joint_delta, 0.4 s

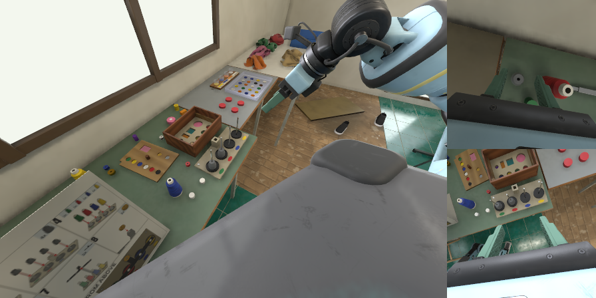R joints 104 86 -58 131 -86 81 21, 411 -352 1121, 46 19 -87, 41 -91 2, 67. L joints 112 93 -117 64 -75 36 -3, 377 811 877, 45 25 -86, 50 -87 1, 52. Torso joints 451. Base. Head -30 50. Camera 154 -39 1361, 56 -32 -77, -50 -87 0

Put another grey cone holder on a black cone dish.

R500501500500500500500500 L436453449450644421420460
